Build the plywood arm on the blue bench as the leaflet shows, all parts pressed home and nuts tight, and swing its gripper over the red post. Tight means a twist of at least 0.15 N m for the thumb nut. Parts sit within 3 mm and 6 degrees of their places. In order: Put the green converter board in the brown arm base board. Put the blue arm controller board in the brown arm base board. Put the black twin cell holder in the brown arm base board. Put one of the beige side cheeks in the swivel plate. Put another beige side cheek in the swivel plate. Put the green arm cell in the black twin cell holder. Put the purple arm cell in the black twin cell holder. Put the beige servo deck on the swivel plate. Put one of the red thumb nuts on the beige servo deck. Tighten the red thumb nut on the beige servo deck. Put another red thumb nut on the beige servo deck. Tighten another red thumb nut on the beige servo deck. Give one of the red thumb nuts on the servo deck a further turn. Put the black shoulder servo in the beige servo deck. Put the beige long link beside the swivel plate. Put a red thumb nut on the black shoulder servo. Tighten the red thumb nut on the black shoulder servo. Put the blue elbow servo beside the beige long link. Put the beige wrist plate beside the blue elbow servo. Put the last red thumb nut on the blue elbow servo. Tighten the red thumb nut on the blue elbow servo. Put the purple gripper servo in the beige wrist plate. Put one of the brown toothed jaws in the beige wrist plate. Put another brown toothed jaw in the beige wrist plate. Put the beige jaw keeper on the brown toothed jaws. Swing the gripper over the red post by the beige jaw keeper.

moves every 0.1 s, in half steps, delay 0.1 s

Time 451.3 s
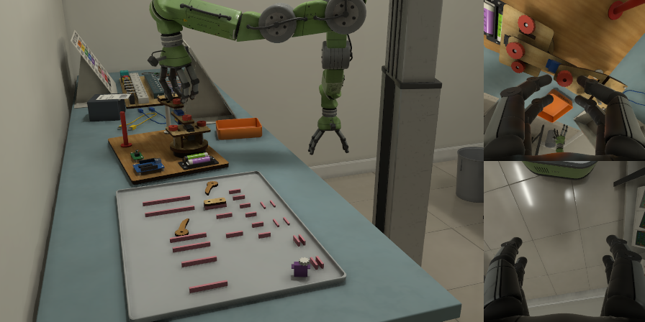C521 R588678740500600500400500495126t518426647i518574647m482574647r482426647e580570679 L454583606506599508420500560038t519527647i518473647m482474646r482526647e525533586

L487498501500386500500
L486498498500386500500
L487500494498386499500
L488500492498386499500
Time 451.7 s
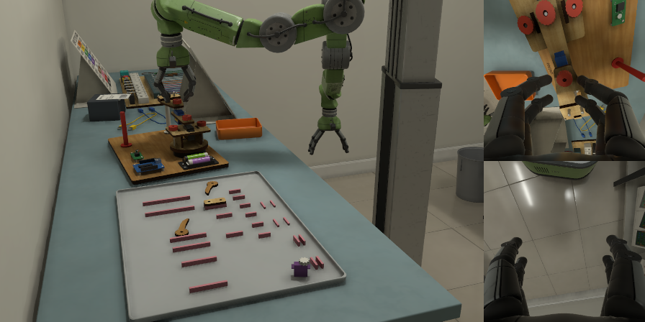C521 R588678740500600500400500495126t518426647i518574647m482574647r482426647e580570679 L451583607499599511402501481038t519527647i518473647m482473646r482526647e525539586

L489498491500386500500
L490498487500386500500
L494500484500386500500
L498498484500386500500
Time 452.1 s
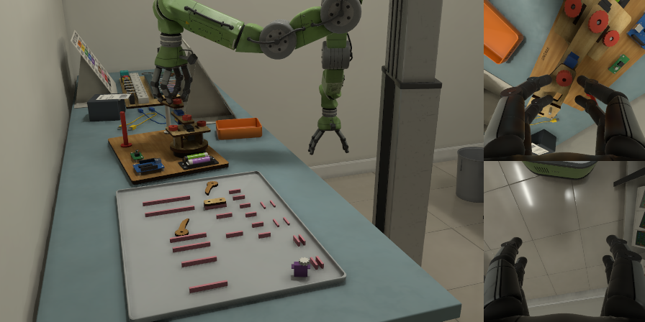C521 R588678740500600500400500495126t518426647i518574647m482574647r482426647e580570679 L448583604492600506448501414038t519527647i518473647m482473646r482526647e525543586

L501498483498386499500
L505500483498386499500
L507498484500386500500
L509500484500386500500
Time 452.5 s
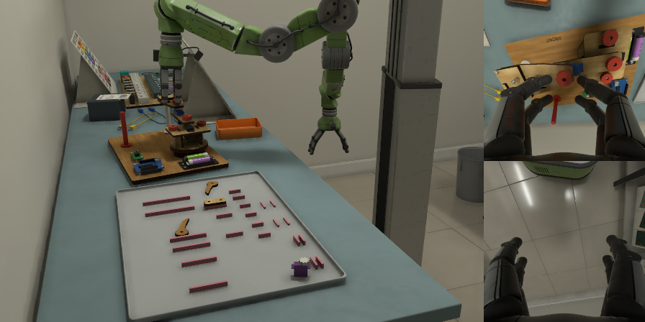C521 R588678740500600500400500495126t518426647i518574647m482574647r482426647e580570679 L447583601491600497529500404038t519527647i518473647m482473646r482526647e525545587

L512498488500386500500
L515500491498386499500
Re500502500 L517502492498386499500e495490502
Re500504500 L518502495500386500500e498480499
